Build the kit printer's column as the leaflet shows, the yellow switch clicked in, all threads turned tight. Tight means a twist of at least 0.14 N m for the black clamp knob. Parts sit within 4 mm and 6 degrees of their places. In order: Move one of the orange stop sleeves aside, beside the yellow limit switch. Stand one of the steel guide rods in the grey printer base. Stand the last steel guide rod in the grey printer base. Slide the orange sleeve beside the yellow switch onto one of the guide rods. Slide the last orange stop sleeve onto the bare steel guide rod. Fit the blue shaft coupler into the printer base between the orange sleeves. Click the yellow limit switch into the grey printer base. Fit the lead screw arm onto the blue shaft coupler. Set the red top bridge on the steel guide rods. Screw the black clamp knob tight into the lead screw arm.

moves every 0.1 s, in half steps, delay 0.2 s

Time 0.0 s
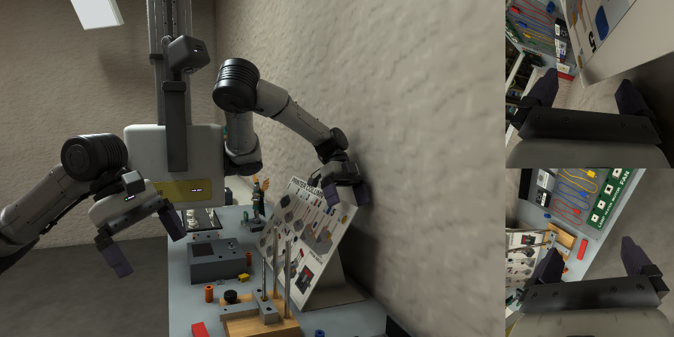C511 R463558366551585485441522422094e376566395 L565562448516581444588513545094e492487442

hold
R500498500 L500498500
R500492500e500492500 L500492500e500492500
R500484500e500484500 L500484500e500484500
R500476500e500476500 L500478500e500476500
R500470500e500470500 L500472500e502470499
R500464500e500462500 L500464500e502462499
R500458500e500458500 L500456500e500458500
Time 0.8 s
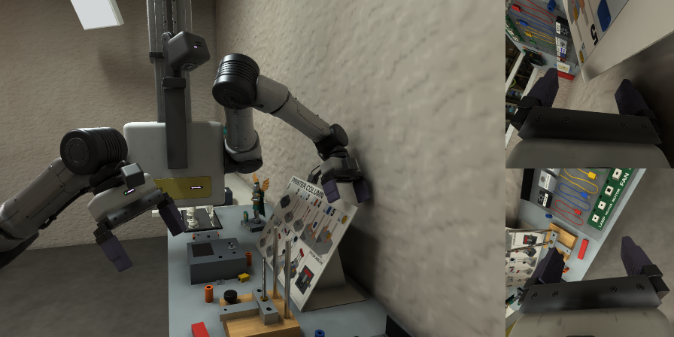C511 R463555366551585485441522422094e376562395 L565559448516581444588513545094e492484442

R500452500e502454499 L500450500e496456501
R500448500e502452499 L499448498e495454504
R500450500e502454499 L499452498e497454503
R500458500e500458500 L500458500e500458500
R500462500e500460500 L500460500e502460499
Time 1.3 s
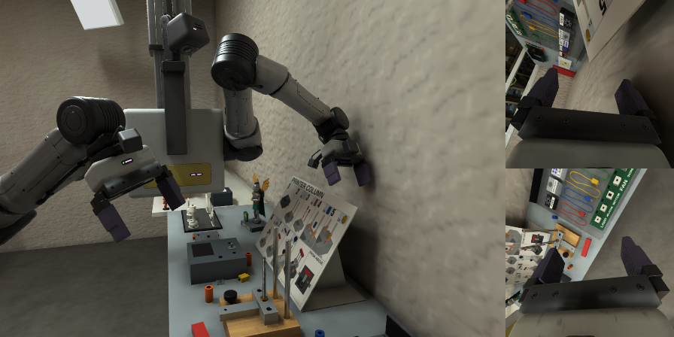C511 R463543366551585485441522422094e376550395 L565547448516581444588513545094e491472442

R500458500e500456500 L500456500e500458500
R500454500e500454500 L500456500e500456500
R500454500e500456500 L500456500e500456500
R500460500e500460500 L500460500e502458499
R500460500e500458500 L500458500e500458500
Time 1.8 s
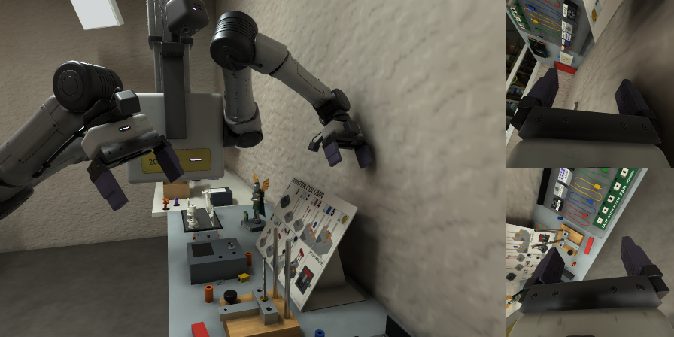C511 R463531366551585485441522422094e376538395 L565535447516581444588513545094e491461442

R500460500e500458500 L500460500e502458499
R500456500e500456500 L500458500e500458500
R500458500e500458500 L500460500e500460500
R500460500e500460500 L500460500e500460500
R500460500e500460500 L500458500e500458500
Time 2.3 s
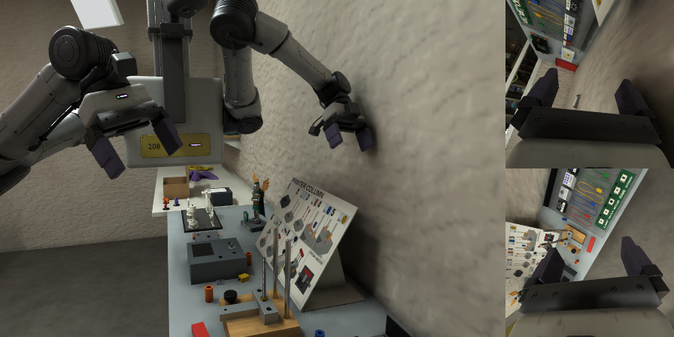C511 R463519366551585485441522422094e376527395 L565523447516581444588513545094e491449442

R500460500e500460500 L500458500e500458500
R500458500e500458500 L500458500e500458500
R500460500e500458500 L500460500e502460499
R500458500e500458500 L500458500e500458500
R500458500e500458500 L500458500e500458500
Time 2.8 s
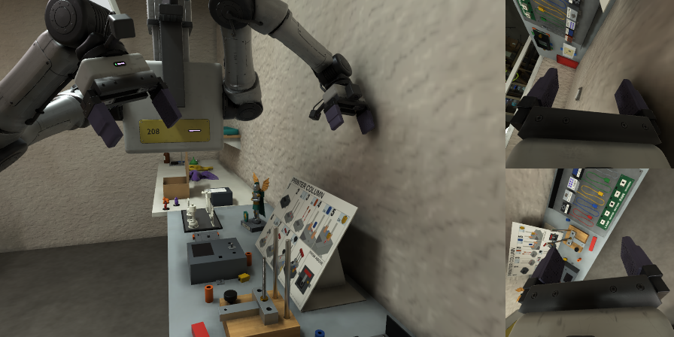C511 R463508366551585485441522422094e376516395 L565512447516581444588513545094e491438442

R500456500e500458500 L500458500e500458500
R500458500e500458500 L500458500e500458500
R500460500e500460500 L500460500e500458500
R500460500e500460500 L500458500e500458500
R500458500e500458500 L500458500e500458500
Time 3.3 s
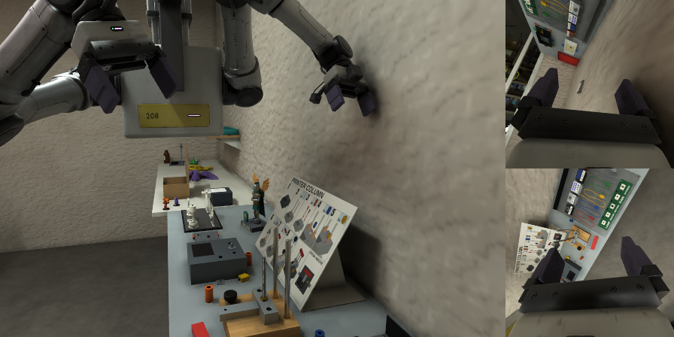C511 R463496366551585485441522422094e376504395 L565500447516581444588513545094e491426442

R500458500e500458500 L500458500e500460500
R500460500e500460500 L500460500e500460500
R500458500e500458500 L500460500e500460500
R500460500e500460500 L500460500e502460499
R500464500e498462501 L500464500e504460499
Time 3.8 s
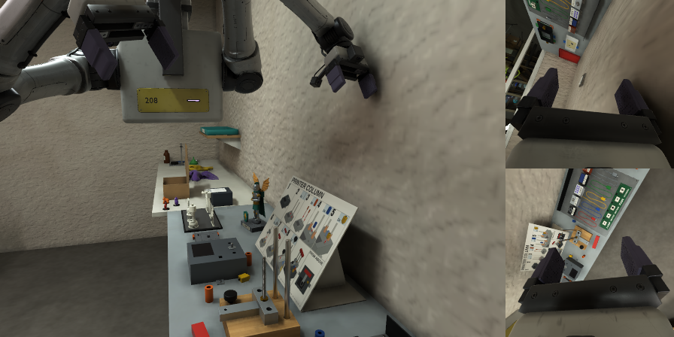C511 R463485366551585485441522422094e376493395 L565489448516581444588513545094e491415442

R500470500e496466501 L500470500e505464496
R500476500e498472501 L500476500e505472496
R500484500e498482501 L500482500e502482499
R500492500 Le500490500
hold
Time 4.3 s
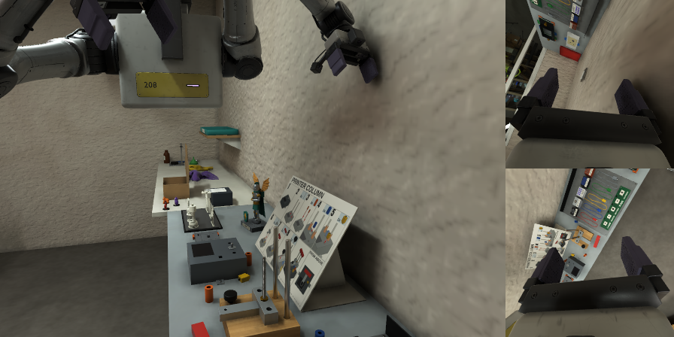C511 R463476366551585485441522422094e376483395 L565480447516581444589513545094e492405442

L500498500
R500498500
hold
hold
R503504503503498497460 L494514502505502502500
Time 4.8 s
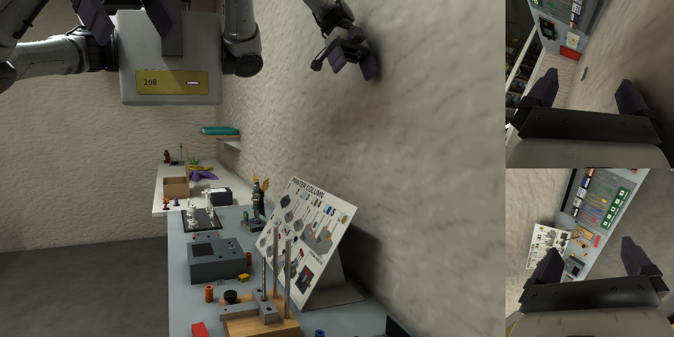C511 R463475366551585485441522422094e376482395 L565479448516581444588513545094e492404442

R506510506506498494460 L489532504510504505500
R508516510509496490460 L484552508515504507500e513506495
R509520514512494487500 L477564512519506510500e520506495
R512522515514494485500 L471574519522508514500e517526483
R512524517516496484460 L466582525526508514500e513546472
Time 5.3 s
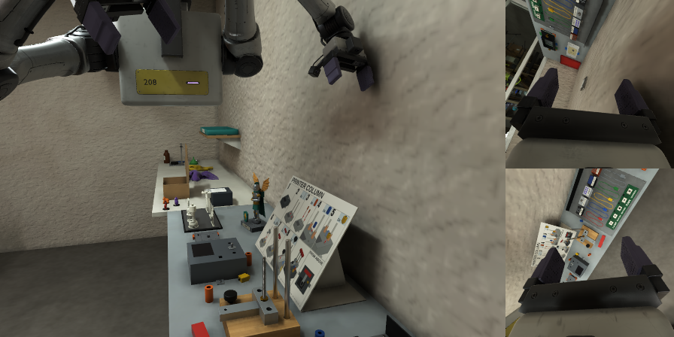C511 R465477367556582491445529422090e376484396 L562487449511586451589513543094e493405440

R512522517517496483462 L466582529526508514500
R512520515517496483500 L463578532526508514500
R510520516519498483500 L462576537526508514500
R509520514519498483500 L459574540525506517500
R507518514517500483500 L459570546525506517500
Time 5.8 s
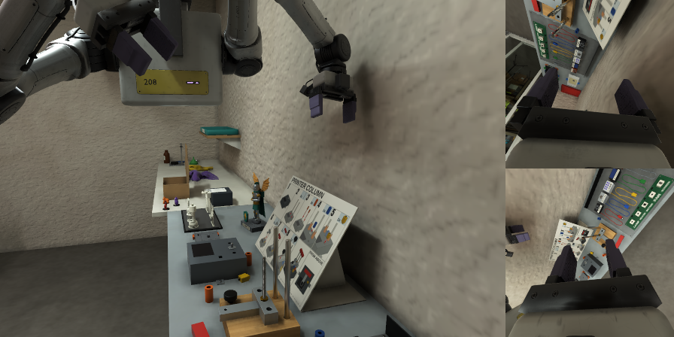C511 R468483372568573506454549426045e375494400 L553509456496596472590515540094e497417434

R507516514517502483500 L458568549525508517500
R507514513519502481500 L455564552525508517500
R506514511519502483500 L455558554525506517500
R503514509519504483500 L454554556525506517500
R503512508519504483500 L453552559525506517500
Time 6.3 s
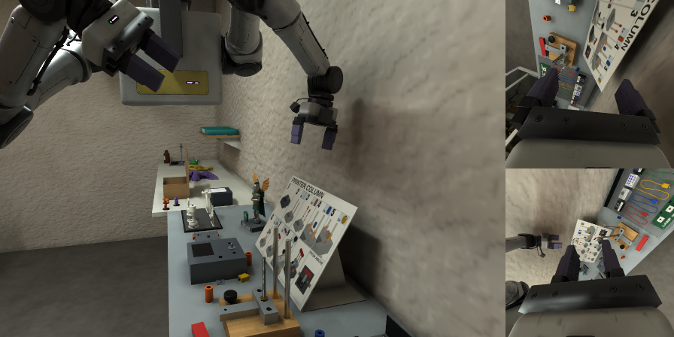C511 R470488375580558517463569437038e375504404 L541528469480598496590520538094e500434428

R502512506520506484500 L452548563525506517500
R501510504520508484500 L453542565525506517500
R501510502522508484500 L451536566523506517500
R498512501522508484500e505536526 L450534569523506517500
R497512497520510484500 L451530570524506519500
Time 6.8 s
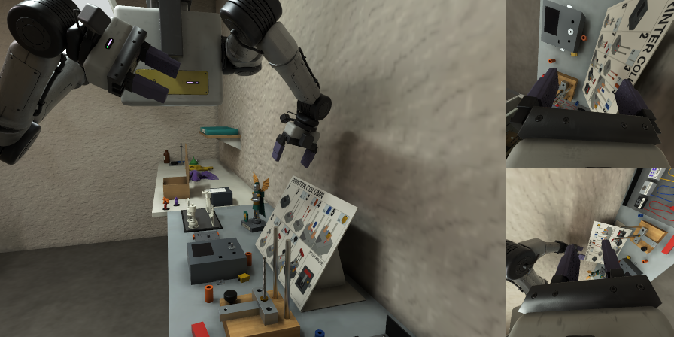C511 R470491377589541521472584453038e374513410 L528541486465591520589526538094e501452425

R497512497520510484500 L449524571524504519500
R496512495521512486500 L451518570524504519500
R495514493521512486500 L451514570523504517500
R493512492519512489500 L454510567521504516500
R493512492518512490500 L459506559518502515500
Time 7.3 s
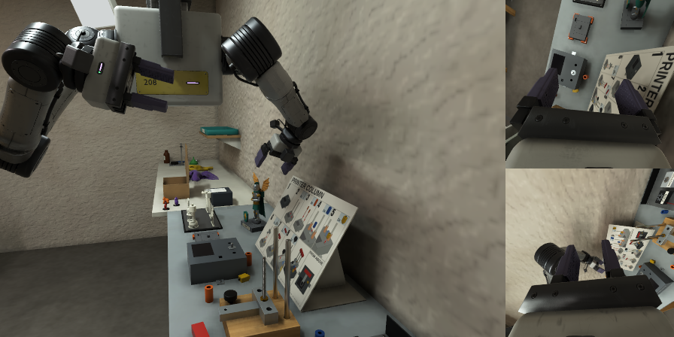C511 R470494376595526520480594472038e374521417 L515548504452579539586532540094e501470425

R495510491512510492500 L467502545515500514500e507538508
R496508495509506495500 L477500531510502509500
R499502496 L488498515504502505500
hold
R500500500500500500500 L502500499
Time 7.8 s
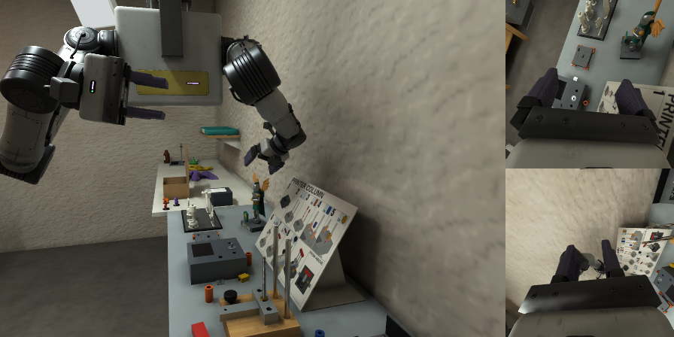C511 R468497374598515513487598487038e373527422 L505549519444565552582537544094e501483428

R500500500
hold
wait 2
R503498503501500497500
R506494506504500492500
R512490511507502489500e499504504
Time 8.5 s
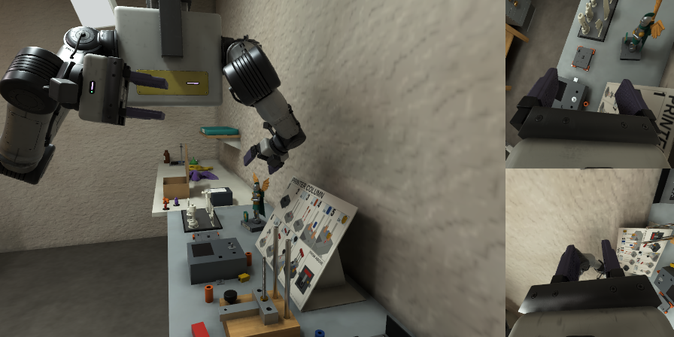C511 R468497374598514513487598487038e373527422 L505549519444564552582537544094e501483428

R515486514509502484500e495502504
R518484515510502480500e498504507
R521482518515502476500e501508510
R523478517520504474500e500510513
R521480518524506472500e500512513
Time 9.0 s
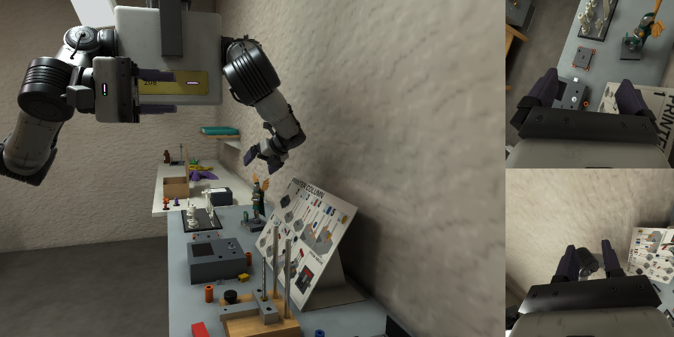C511 R472494378599499512502600495038e373528424 L505549519444564552582537544094e501483428

R521482516527508469500e499514515
R519486512534510469500e500514517
R518490509539512472500e500514519
R517500505544516474500e499516522
R516514498550518478500e499516522
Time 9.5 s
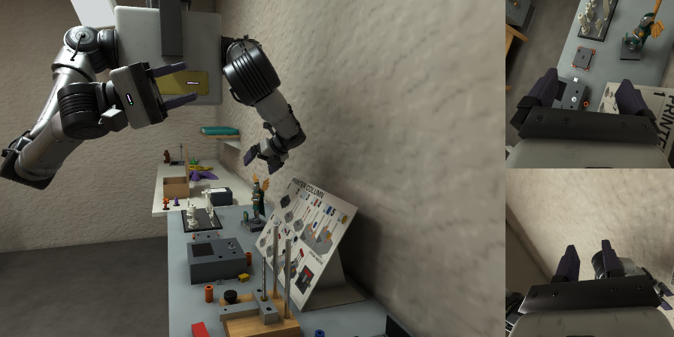C511 R477489381596473503526595517038e373531428 L505549519444564552582537544094e501483428

R516532497555518483500e500518523
R516548497559520488500e498518524
R515566501562520495500
R515584507566518502500e497516527
R517604517569518510500e497516527
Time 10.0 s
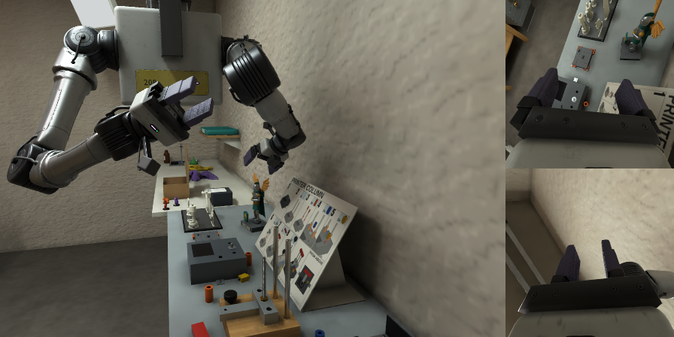C511 R482497381587463466550567555038e373536434 L505549519444564552582537544094e501483428

R516618533569516520500e497514527
R513630548569512527500e496514525
R506634566566508532500e496512525
R501636582564504537500e496512525
R495630599561498540500e495510523
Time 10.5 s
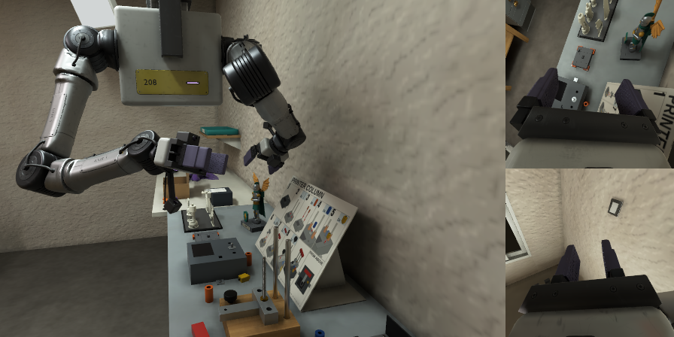C511 R486528390582508443552531580038e372540441 L505549519444564552582537544094e501483428

R487622613558494543500e495510521
R476610619554492545500e497510520
R471596623549488544500
R465580623544484542500
R460564616539482539500
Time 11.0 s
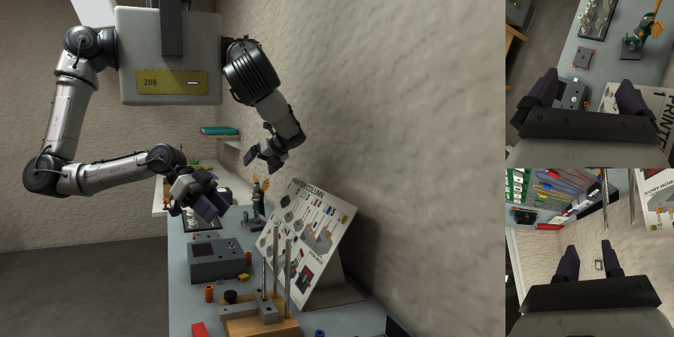C511 R482561420569564466543502590038e371543448 L505549519444564552582537544094e501483428

R459552606534482537500
R461538594530484532500
R463528581524484527500
R466520567521486522500
R473512550514488516500
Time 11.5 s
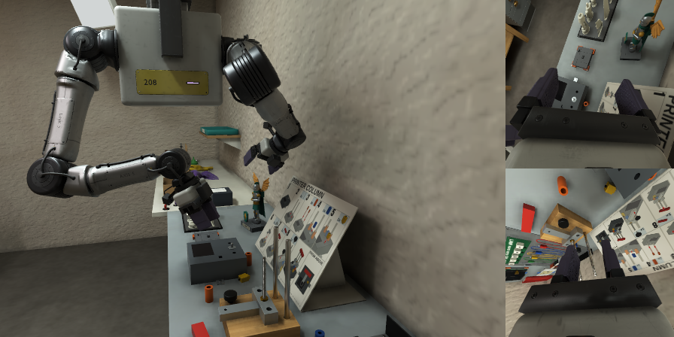C511 R472576450545589501530483594038e370545453 L505549519444564552582537544094e501483428

R480506534510492511500
R488504519507496508500
hold
R500500500500498500500
hold
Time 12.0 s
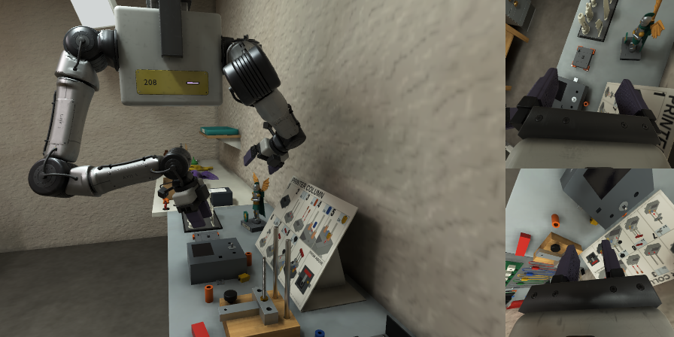C511 R466579461533593515525477594038e370546455 L505549519444564552582537544094e501483428

hold
B500500502
B500500509
B500500520
R502500499 B500500532
B500500542
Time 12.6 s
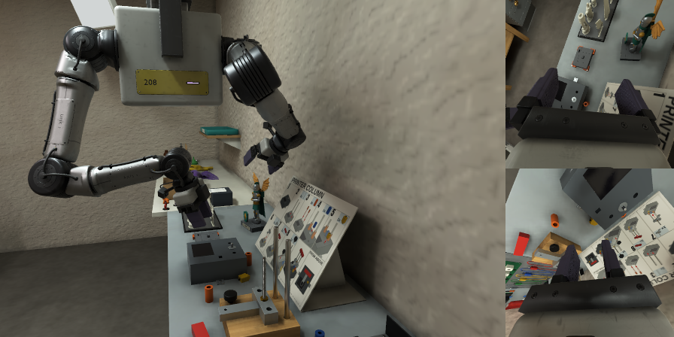C511 R466579461533593515523477594038e370546454 L505549519443564551582537545094e502483428

B500500551
B500500559
B500500566
B500500572
B500500576
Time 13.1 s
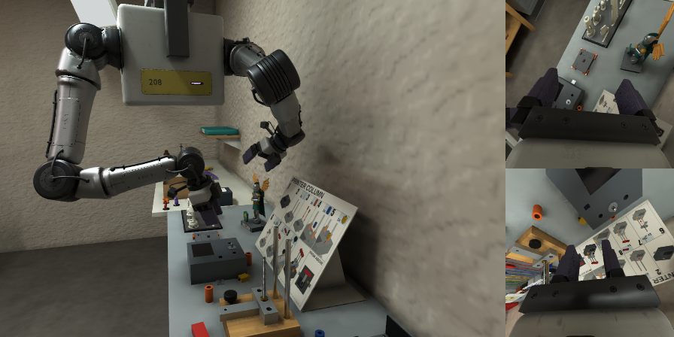C511 R475579466530593520507477597038e381546444 L503549531435564541573537558094e515483441

B500500577
B500500578
B500500577
B500500573
B500500569
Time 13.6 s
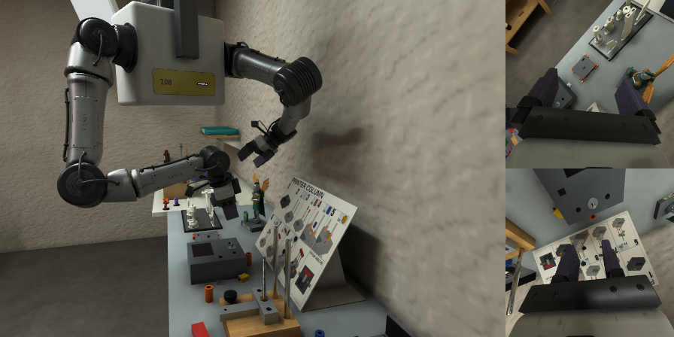C511 R486579479523593528479477595038e403546431 L494549549426564521554537576094e532483466

B500500563
B500500556
B500500547
B500500538
B500500527
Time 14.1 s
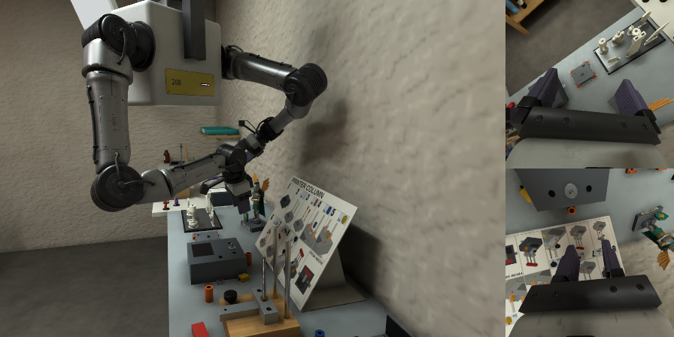C511 R493579493515593533456477587038e424546425 L483549562424564501533537587094e541483492

B500500516
hold
hold
R503512497497502503500 B500500500
R505528496494504506500
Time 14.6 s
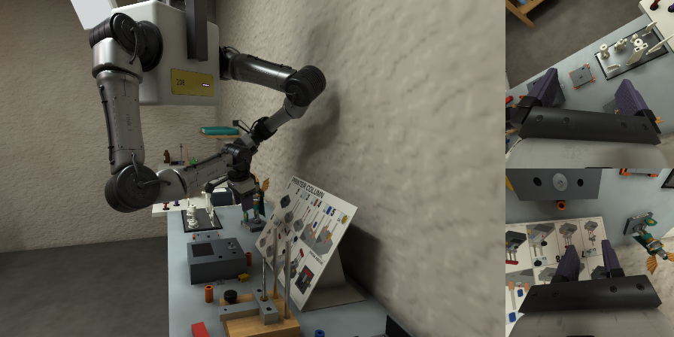C511 R494579498512593534448477582038e432546424 L478549567424564495525537590094e542483502

R508540493487506511500
R509548490479510518500
R511550490475514519500
R511550490475514519500
R508552487476512521500
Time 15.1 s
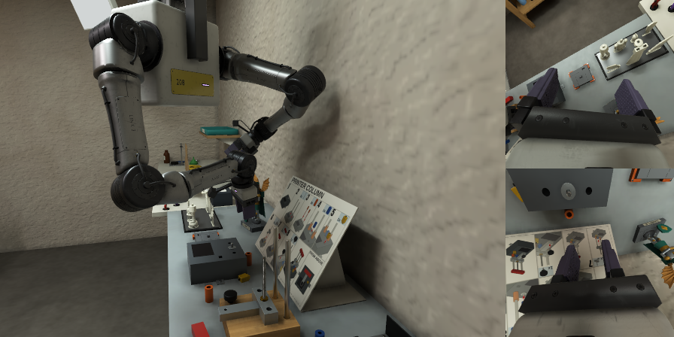C511 R496587497505597524455481587038e435547428 L478549566424564495525537590094e542483501

R509552488478512521500
R507550491478512521500
R504548492477512519500
R502540495484508514500
R501530496490506508500
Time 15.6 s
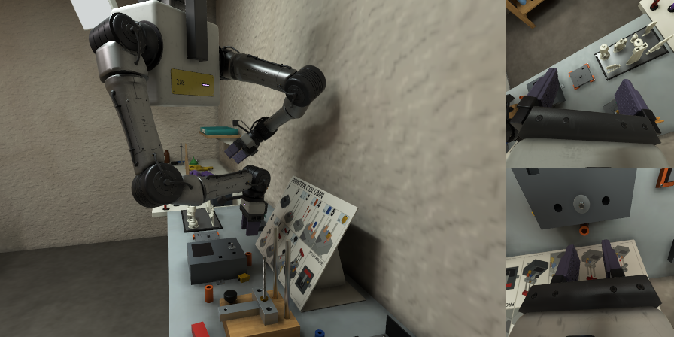C511 R498601494487599502468494595038e444547438 L478549566424564495525537590094e542483501

R501516497
R500506500
hold
hold
R500514500
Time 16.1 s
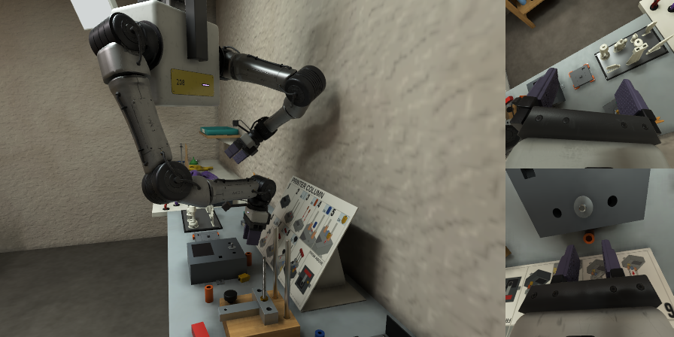C511 R499608493480598494473500596038e447547443 L478549566424564495525537590094e542483501

R499530498
R499546498
R499556498501498502500
R500552500
R502540499
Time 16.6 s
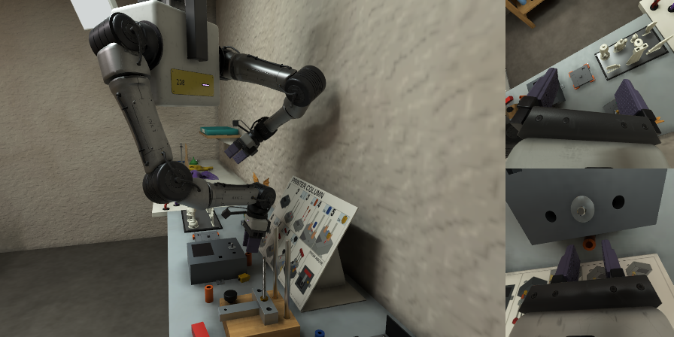C511 R498616492480598494473500596038e447547445 L478549566424564495525537590094e542483501

R502526499
R500514500
R500506500
hold
hold
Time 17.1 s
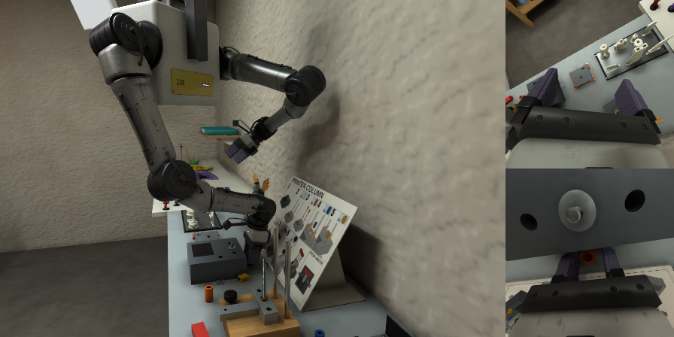C511 R498624492479598495472499596038e449547449 L478549566424564495525537590094e542483501

R500500500499500498462
R500500500
hold
hold
hold
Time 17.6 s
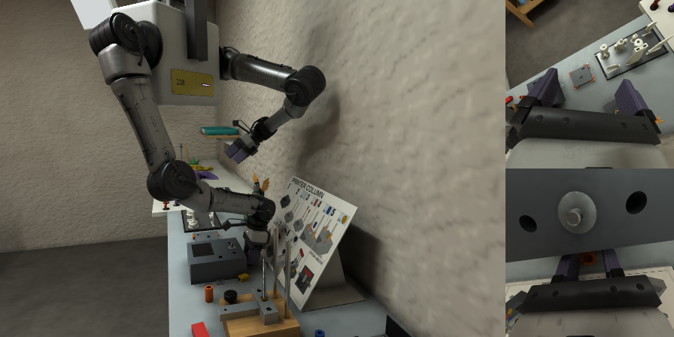C511 R498624492480598494472500596038e448547449 L478549566424564495525537590094e542483501

hold
hold
hold
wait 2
R500488500
R502474499
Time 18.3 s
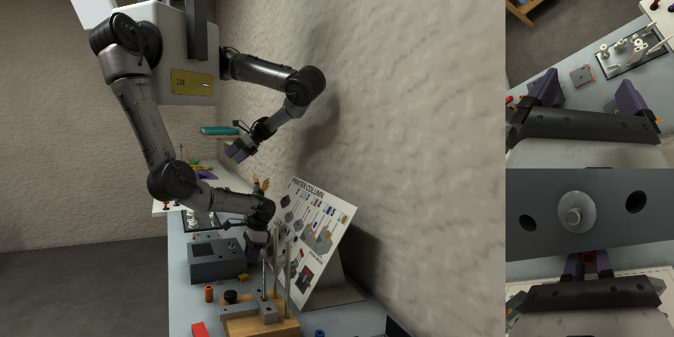C511 R498624492480598494472500596020e448547449 L478549566424564495525537590094e542483501

R515458495
R532450489
R552456473e536484481
R561470457e543480478
R550488438e531484472
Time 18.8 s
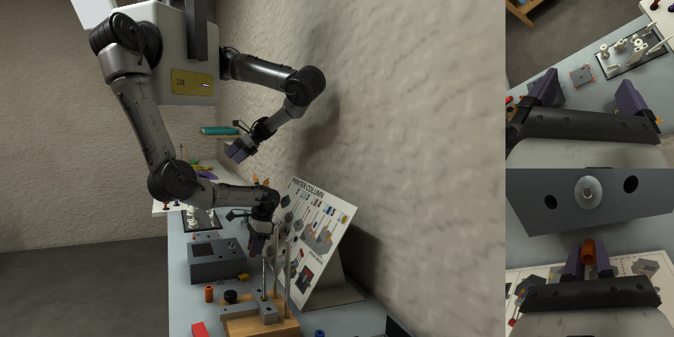C511 R503615491480598494472500596020e449546446 L478549566424564495525537590094e542483501

R527506425e510490463
R493520413e484498448
R470528409e462502439
R448532412e446504438
R436532421e439504441
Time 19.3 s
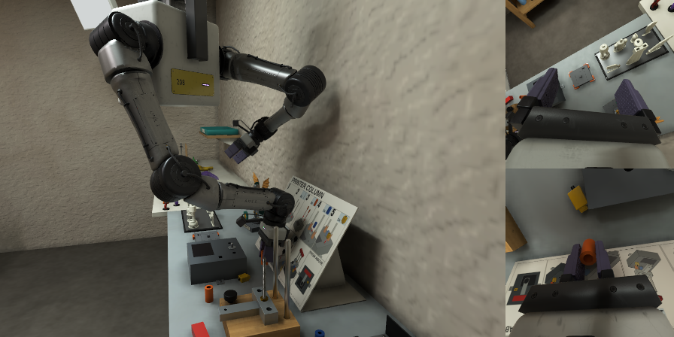C511 R510615471480598494472500596020e454543436 L479549566424564495525537590094e542483502

R440528438
R452522455
R467516473
R477512483
R486510490
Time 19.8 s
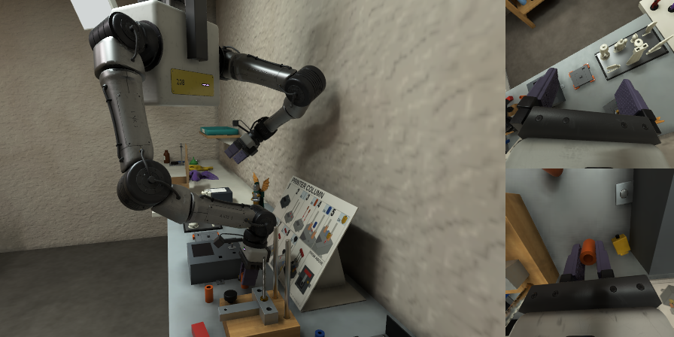C511 R496622454480598494472500596020e440543422 L478549566424564495525537590094e542483502

R494508494
hold
hold
R500500500
hold
R500500500500500500517
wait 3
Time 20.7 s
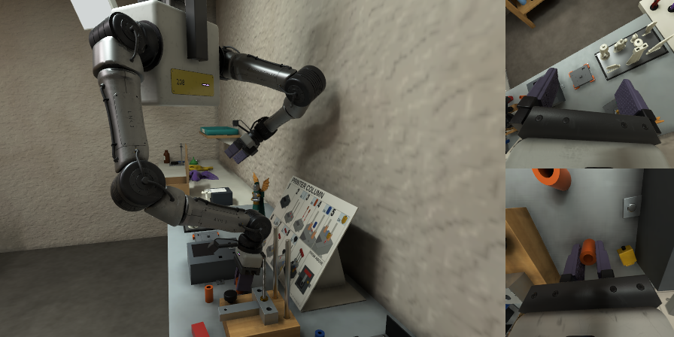C511 R493624452480598494472500596020e437543421 L478549566424564495525537590094e542483501

hold
hold
R500498500
R503490501
R504480501
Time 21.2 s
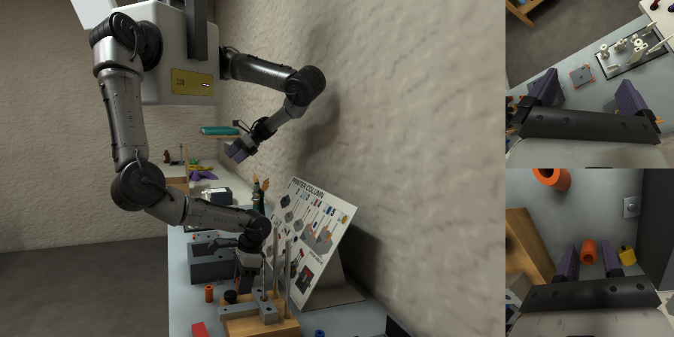C511 R493624452480598494472500596037e437543421 L478549566424564495525537590094e542483501

R507468502
R509456501500500500493
R509454497496490501500
R509458490492476503500
R512458485488456502500
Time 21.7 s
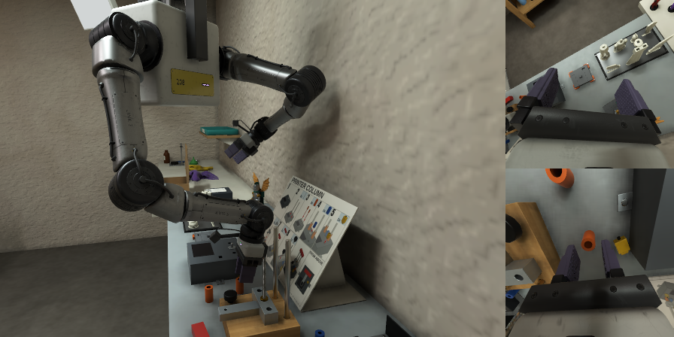C511 R495616452480598494472500596037e437543419 L478549566424564495525537590094e542483501

R514454480484440503500
R515452478482432504500
R515452476480430505500
R515454476480428503500
R517454477482428502500e535462460
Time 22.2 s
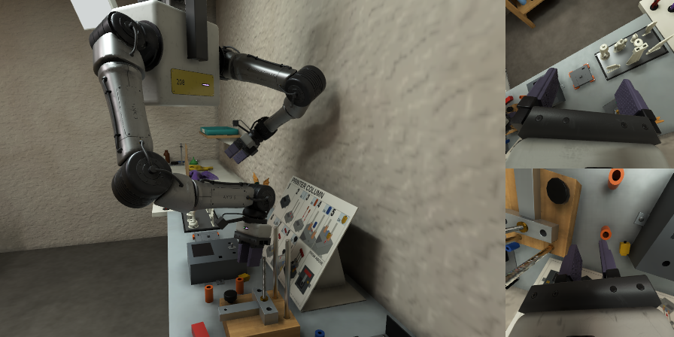C511 R498603447487595472429511569030e443538412 L478549566424564495525537590094e542483502

R517454477480430505500
R520452478480430505500
R520454478482430504500
R520454478482430502500
R520454478480430503500
